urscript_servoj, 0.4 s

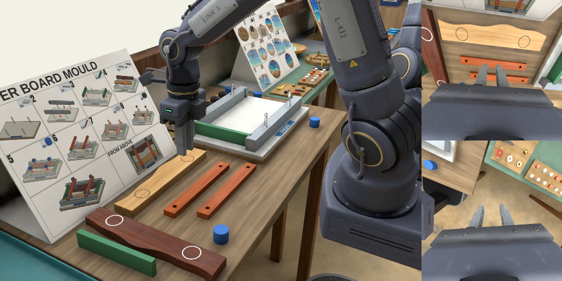R joints 32 1 -8 100 -16 67 -64, 301 -484 193, 0 0 -100, 48 -88 0, 36. L joints -20 25 -27 104 -11 52 4, 443 249 108, 0 0 -100, 2 -100 0, 19. Torso joints 449. Base. Camera 5 892 515, 45 -77 -45, -86 -50 0
servoj([0.5522, 0.0116, -0.1398, 1.7412, -0.2849, 1.1770, -1.1140]) # right
rq_move(172) # right
servoj([-0.3428, 0.4417, -0.4631, 1.8137, -0.1959, 0.9101, 0.0654]) # left
rq_move(211) # left
set_torso([0.449])
set_base([0.000, 0.000, 0.0000])

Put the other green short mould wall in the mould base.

servoj([0.5519, 0.0112, -0.1395, 1.7417, -0.2857, 1.1766, -1.1129]) # right
servoj([-0.1157, 0.3837, -0.4975, 1.7646, -0.1858, 0.9201, -0.1975]) # left
set_base([0.000, 0.000, -0.0003])
